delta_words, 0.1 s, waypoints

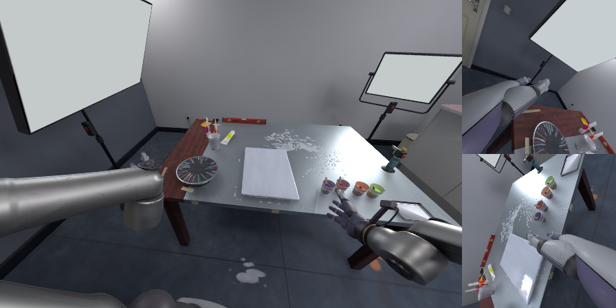R 318 468 349, -64 19 74, 65 64 40, 56, tips 76 95 96, 34 161 102, 6 173 107, -23 163 103. L -251 382 430, 25 36 90, 97 -15 -22, 54, tips 75 -97 95, 34 -162 102, 5 -173 107, -23 -164 102. Camera 1459, 0 59 80, 100 0 0

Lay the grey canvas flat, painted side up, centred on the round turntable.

R right 3 away 10 close 8t499501500i499492510m500490511r501492510 L right 6 up 4 away 13 close 7t501501501i499509510m500511513r501509510
